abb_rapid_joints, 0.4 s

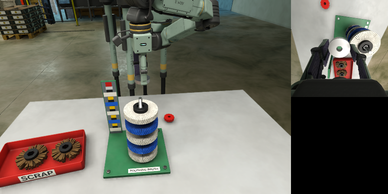R joints -2 116 78 86 64 103 25, 582 -367 289, -1 0 -100, 91 -41 -1, 52. Torso joints 616. Base. Camera 1049 -675 563, -69 47 -54, 58 82 -3
MoveAbsJ [-2.4,116.1,77.6,85.7,63.8,103.3,25.0], vmax, fine, tool0;
g_MoveTo 51.8;
Set_torso [615.9];
Set_base [0.0,0.0,0.0];

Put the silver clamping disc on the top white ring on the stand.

MoveAbsJ [5.7,117.3,83.6,70.4,65.8,104.1,15.7], vmax, fine, tool0;
g_MoveTo 42.8;
Set_base [-0.1,0.1,0.0];
